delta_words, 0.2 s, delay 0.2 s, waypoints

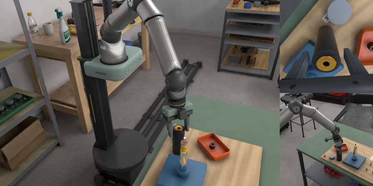R 122 675 744, 6 99 -14, 91 0 41, 65. Base. Camera 801, -3 54 84, 100 5 0

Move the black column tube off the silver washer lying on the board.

R up 1 tipaway 0 close 23 B500500500
